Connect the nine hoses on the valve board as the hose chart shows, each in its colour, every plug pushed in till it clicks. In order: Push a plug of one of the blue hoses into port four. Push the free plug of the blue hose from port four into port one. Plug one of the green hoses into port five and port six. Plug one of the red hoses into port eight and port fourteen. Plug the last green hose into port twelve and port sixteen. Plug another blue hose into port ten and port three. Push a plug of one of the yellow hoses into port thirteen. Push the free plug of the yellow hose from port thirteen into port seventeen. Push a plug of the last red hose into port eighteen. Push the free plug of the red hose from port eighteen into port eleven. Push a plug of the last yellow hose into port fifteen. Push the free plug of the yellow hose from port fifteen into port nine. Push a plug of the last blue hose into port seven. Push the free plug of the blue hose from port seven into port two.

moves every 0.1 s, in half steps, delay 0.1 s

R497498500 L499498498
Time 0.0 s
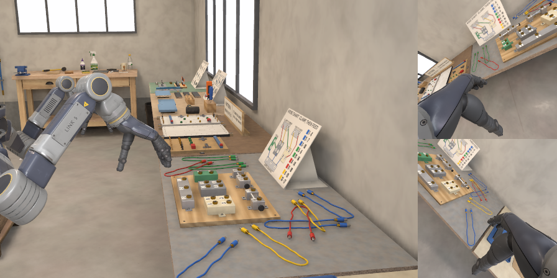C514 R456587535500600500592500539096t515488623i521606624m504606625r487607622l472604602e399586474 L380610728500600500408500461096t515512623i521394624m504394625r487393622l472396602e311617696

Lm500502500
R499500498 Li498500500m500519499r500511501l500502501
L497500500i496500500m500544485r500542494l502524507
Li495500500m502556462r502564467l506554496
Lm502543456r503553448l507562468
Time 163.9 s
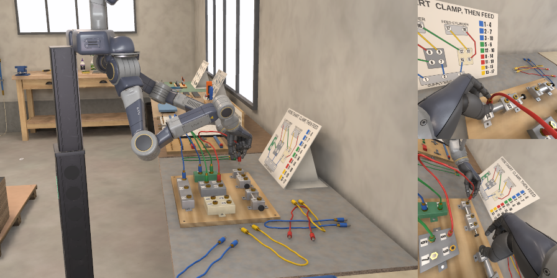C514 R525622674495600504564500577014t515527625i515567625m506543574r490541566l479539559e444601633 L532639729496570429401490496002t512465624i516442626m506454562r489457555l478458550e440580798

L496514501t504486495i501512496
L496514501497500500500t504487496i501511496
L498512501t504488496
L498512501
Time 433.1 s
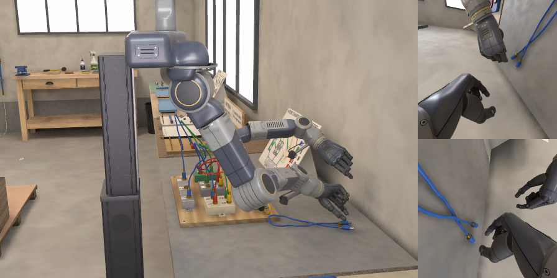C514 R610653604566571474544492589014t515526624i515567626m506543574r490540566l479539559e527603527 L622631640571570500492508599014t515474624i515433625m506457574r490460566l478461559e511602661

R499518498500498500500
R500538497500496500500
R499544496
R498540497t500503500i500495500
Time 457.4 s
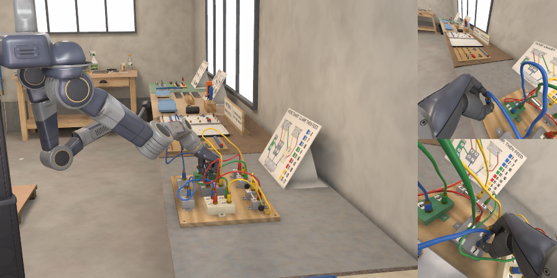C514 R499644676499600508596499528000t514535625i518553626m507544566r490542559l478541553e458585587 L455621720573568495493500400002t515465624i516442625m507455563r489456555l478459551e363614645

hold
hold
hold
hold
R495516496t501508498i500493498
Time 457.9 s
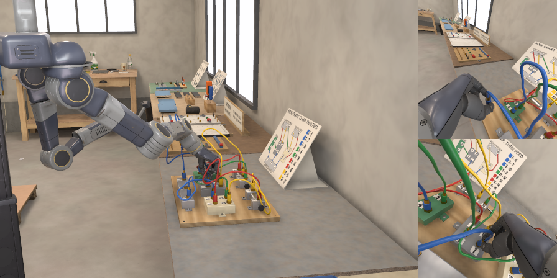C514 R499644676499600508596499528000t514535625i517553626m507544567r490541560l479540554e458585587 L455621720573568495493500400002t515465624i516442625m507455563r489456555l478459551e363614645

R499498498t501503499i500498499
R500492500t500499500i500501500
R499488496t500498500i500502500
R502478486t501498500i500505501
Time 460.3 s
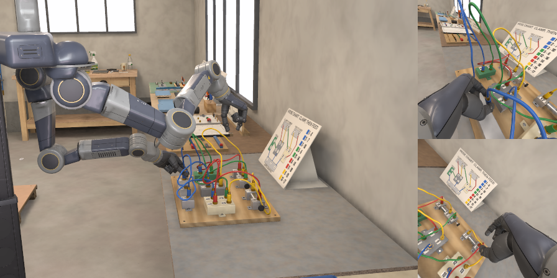C514 R520589650497600507590500544014t515526624i515567625m506543574r490540566l478539559e475571566 L477639672571571493493497400002t516465624i516442625m507455563r489456555l478459551e361614641

hold
R497500500 L499498498
hold
hold
R496500501
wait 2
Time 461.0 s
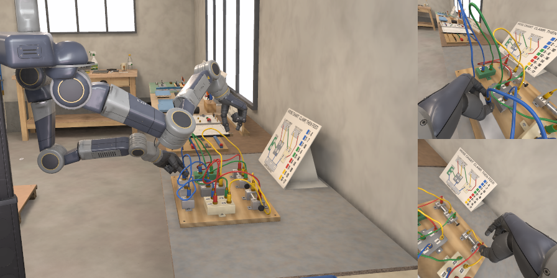C514 R520589650497600506590500544014t515526624i515567625m506543574r490540566l478539559e475571566 L477639672571571493493497400002t516465624i516442625m507455563r489456555l478459551e361614641

hold
L500506500505498511500t501488497i502512496
L502514499511498525500t501490497i502510496
L502518496513500528500t501491497
L502516496512500526500i502508497
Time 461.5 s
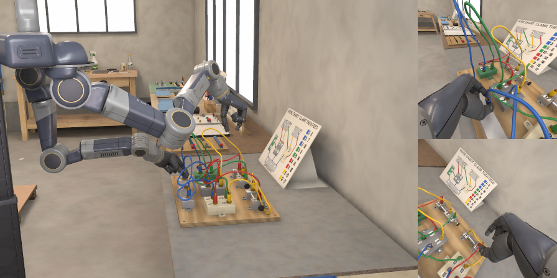C514 R520589650497600506590500544014t515526624i515567625m506543574r490540566l478539559e475571566 L477641672564577496494500400002t515465624i516442625m507455563r489456555l478459551e364614641

L500514497507500517500t502491497i501508497
L499512498t502492498
L496512501i500508498
L496510501
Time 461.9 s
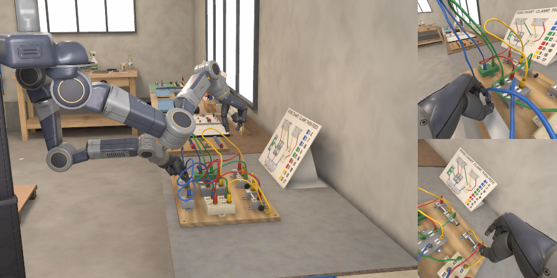C514 R520589650497600506590500544014t515526624i515567625m506543574r490540566l478539559e475571566 L477645672554584501493506400002t515465624i516441625m507455563r489456555l478459551e369613640

L497508500i501507498
L499506498
L499504498t501492498i502509497
Li502510497
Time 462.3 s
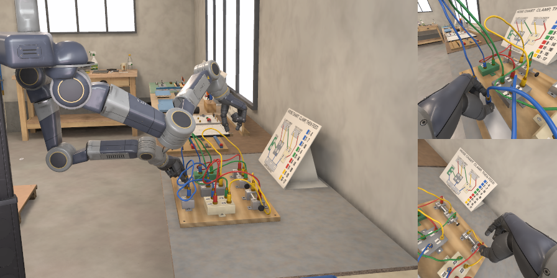C514 R520589650497600506590500544014t515526624i515567625m506543574r490540566l478539559e475571566 L477647672554584501493506400002t516465624i516441625m507455563r489456555l478459551e368613640

Lt501490497i502512496
Lt501488496i502514495
Lt501483494i502518493r500501501
Lt503473488i505527487m500500501
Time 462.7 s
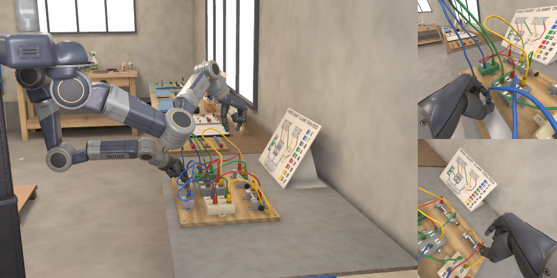C514 R520589650497600506590500544014t515526624i515567625m506543574r490540566l478539559e475571566 L477647672554584501493506400002t516465624i517441625m507455563r489456555l478459551e368613640

L494502499t504468485i506531484
L493506498
L493512498i507531483
L492516499m500500499
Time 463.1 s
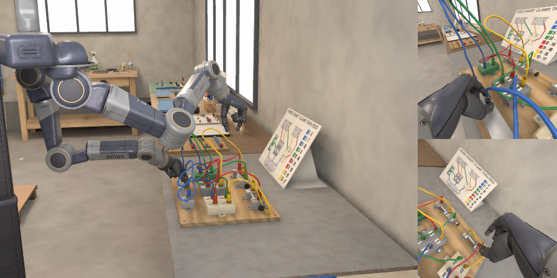C514 R520589650497600506590500544014t515526624i515567625m506543574r490540566l478539559e475571566 L477647672554584501493506400000t516463624i516442625m507455563r490457556l478459551e368613640

L490520497r500499499
hold
hold
L497508500497500510500t502477490i505525489
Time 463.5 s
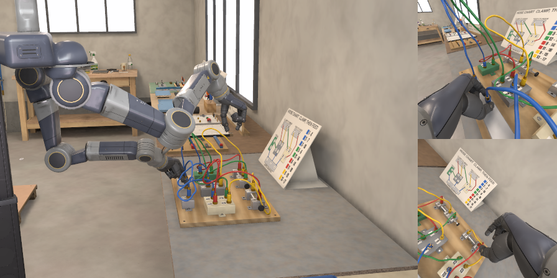C514 R520589650497600506590500544014t515526624i515567625m506543574r490540566l478539559e475571566 L477648672555583501493506400000t516463623i516442625m507455563r490457556l478459551e368613640

R498498501 L500498500497500517500t500492497i501509497
L500496500500500520500t500501500i500499500
L500494500499500523500t500502500i500498500
L500486500499498526500i500498500
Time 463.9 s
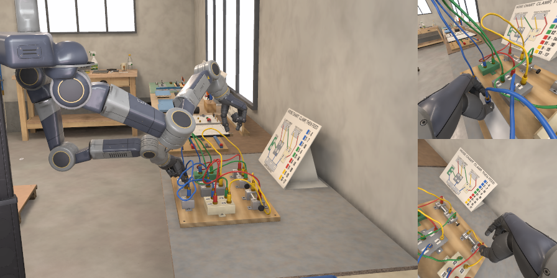C514 R520589650497600506590500544014t515526624i515567625m506543574r490540566l478539559e475571566 L477647672547588501493505400002t516465624i516441625m507455562r490457556l478459551e372612640

L501476502498498528500t500501500
L503474500498500531500
L503476500498500531500t500502500m500501504r500500503l500500502
L504486499499500533500t500503500r500502506l500501503
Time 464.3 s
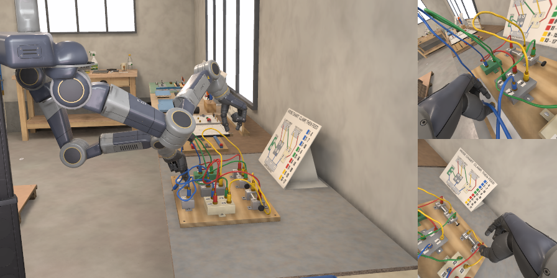C514 R520589650497600506590500544014t515526624i515567625m506543574r490540566l478539559e475571566 L477644672527596500492503400004t516466624i516439625m507455562r490457556l478459551e382608640

L504494499500500530500t499503500i499499500m500501508r501504505l501503504
L501496502500500517500m500500505r500502505l501502505
Li500499500r500499503l501500503
Lm499500502r500499504l501500503
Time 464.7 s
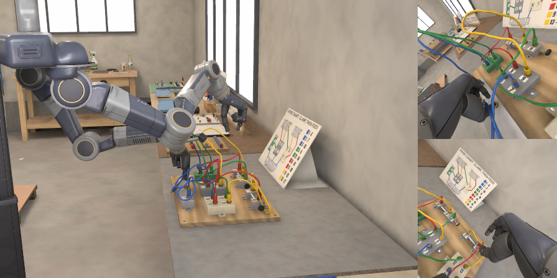C514 R520589650497600506590500544014t515526624i515567625m506543574r490540566l478539559e475571566 L477642672508600500492501400006t515469624i515438625m507457568r490459561l478461555e393603640

Lt500497501i500503501m499500504r500501503l501500503
hold
Li500505500r500501501
Lt500495500i501508499
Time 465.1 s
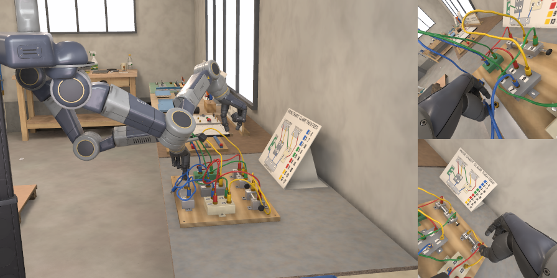C514 R520589650497600506590500544014t515526624i515567625m506543574r490540566l478539559e475571566 L477642672507600500492501400005t515468624i515439626m506457573r490460566l479461559e393603640

Lt500494500i501507500
Li501506500
Lt500495500i501506499
Lt500495500i501507498
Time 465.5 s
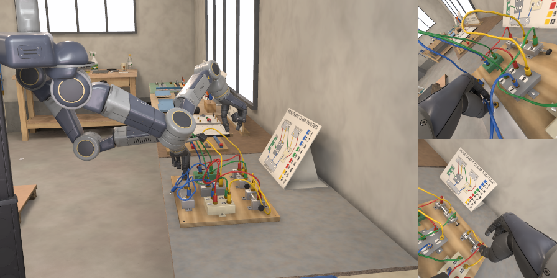C514 R520589650497600506590500544014t515526624i515567625m506543574r490540566l478539559e475571566 L477642672507600500492501400000t515462625i516446626m506457574r490460566l479461560e393603640

L497500500t500494500
L496506498t500493499
L496514498t501492499
L496518498t501493497i501506498
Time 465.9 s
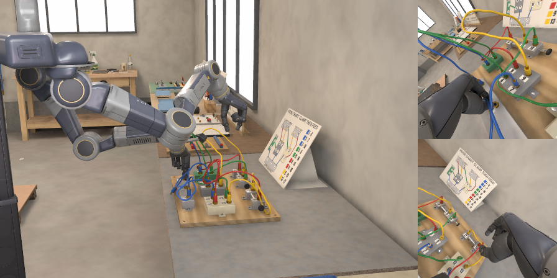C514 R520589650497600506590500544014t515526624i515567625m506543574r490540566l478539559e475571566 L477643672507600500492501400000t514460626i517449626m506457574r490460566l479461560e392603640

L496518498t502488495i502511496m500500497r500500498l500500498
L496516498t502483494i503516494r500500497
L496516498m500500497l501500497
L496514498m501500497r500500497
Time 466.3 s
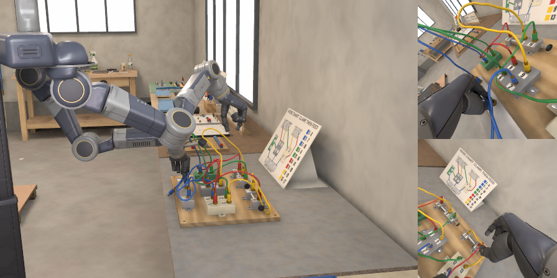C514 R520589650497600506590500544014t515526624i515567625m506543574r490540566l478539559e475571566 L477647672507600500492501400000t514458625i518449626m506457572r490460564l479461558e392604640

L497510500m501500497r500500497l501499497
L497504500m500500497
Lm500500497r500500497l500500498
Lm500500497r500500497l500500498
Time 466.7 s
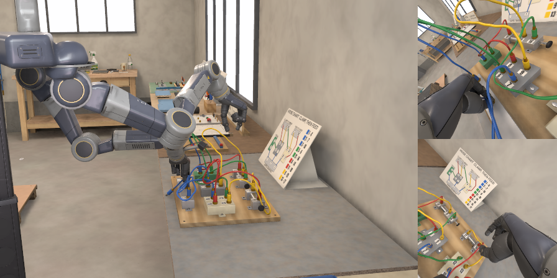C514 R520589650497600506590500544014t515526624i515567625m506543574r490540566l478539559e475571566 L477649671507600500492501400000t515458625i521450626m507456568r490460561l479460555e391604640

Lm500500497l500500498
Lm500500497r500499498l500499498
Lm500499498l500499498
Lm500499498r499499499
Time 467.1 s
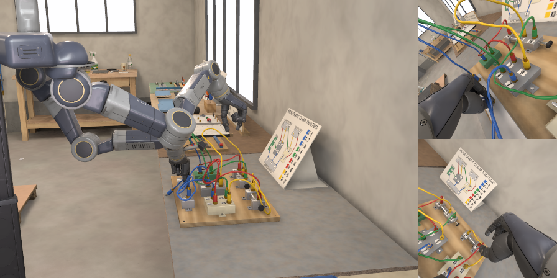C514 R520589650497600506590500544014t515526624i515567625m506543574r490540566l478539559e475571566 L477649671507600500492501400000t515458625i521450626m506456565r491460558l479460553e391604640

L497500502m500499499r499499499l500499499
hold
L496498501r500499499
Lr500499499
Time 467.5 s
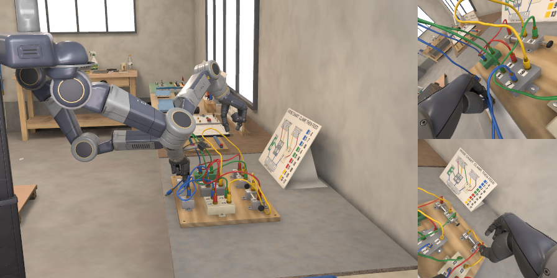C514 R520589650497600506590500544014t515526624i515567625m506543574r490540566l478539559e475571566 L476649672507600500492501400000t515458625i521450626m506455563r490459557l478459551e391604640

Lr500498499
hold
L496494501500504500500
L488488501500510503500
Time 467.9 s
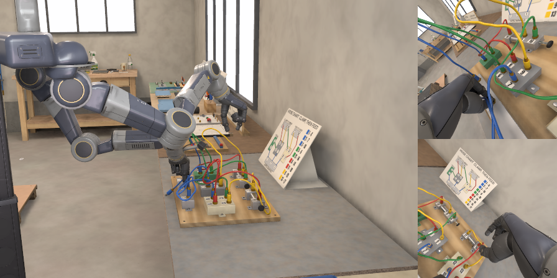C514 R520589650497600506590500544014t515526624i515567625m506543574r490540566l478539559e475571566 L476649672507600500492501400000t515458625i521450626m506455563r490457556l478459551e391604640

L476476505501520504500
L465462506501530504500
L457454509501538504500
L454450509502542506500
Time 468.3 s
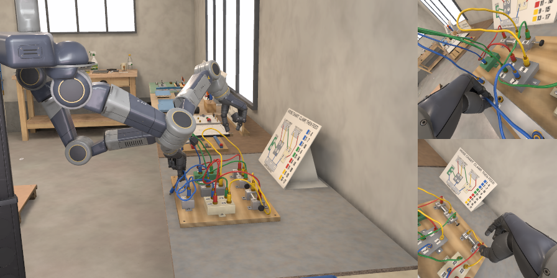C514 R520589650497600506590500544014t515526624i515567625m506543574r490540566l478539559e475571566 L472644672505600500477501403000t515458625i521450626m506455563r490457556l478459551e385607641

L455454516503542508500
L459464525503544508500
L462476536504546505500
L464486546504546505500
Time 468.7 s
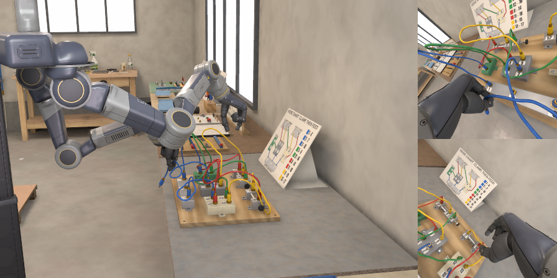C514 R520589650497600506590500544014t515526624i515567625m506543574r490540566l478539559e475571566 L462634677499600501443501418000t515458625i521450626m506455563r490457556l478459551e375611643

L465492553505548506500
L465492553506548505500
L467494554508546504500
L470496557508544504500
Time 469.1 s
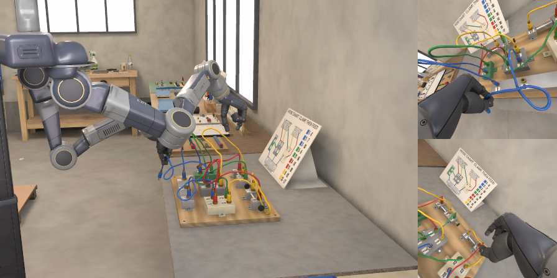C514 R520589650497600506590500544014t515526624i515567625m506543574r490540566l478539559e475571566 L454632689497600506418501443000t515458625i521450626m506455563r490457556l478459551e368613645

L479500563509538506500
L492502570509532506500
L503506575511526505500
L509510580514520505500
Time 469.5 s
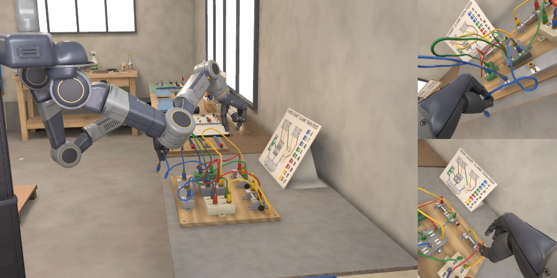C514 R520589650497600506590500544014t515526624i515567625m506543574r490540566l478539559e475571566 L451632704496599513406500467000t515458625i521450626m506455563r490457556l478459551e369612649

L512512581515518504500
L512510578514516502500
L516512573511512502500
L520516567511510502500
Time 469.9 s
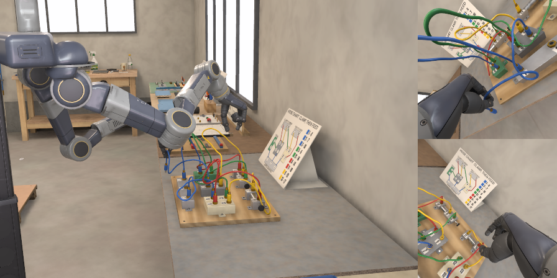C514 R520589650497600506590500544014t515526624i515567625m506543574r490540566l478539559e475571566 L455635722495597524402500480000t515458625i521450626m506455563r490457556l478459551e376609657

L523518562510506500500
L525520558508504501500
L526522553508504501500
L524522547507502500500
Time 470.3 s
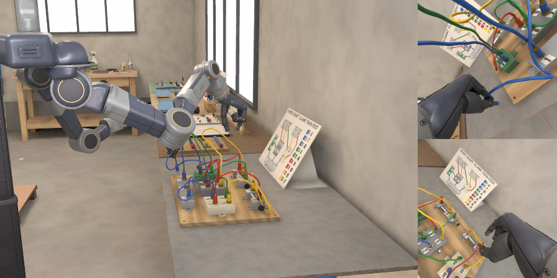C514 R520589650497600506590500544014t515526624i515567625m506543574r490540566l478539559e475571566 L460640737495595530401499484000t515458625i521450626m506455563r490457556l478459551e383604665

L519526533506502498500
L512532513504502499500
L508538497
L507540485
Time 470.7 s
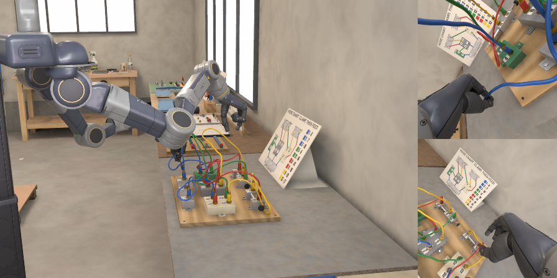C514 R520589650497600506590500544014t515526624i515567625m506543574r490540566l478539559e475571566 L464647743495594533401500486000t515458625i521450626m506455563r490457556l478459551e386600670

L506540481
L504540482
L502534486
L500522490
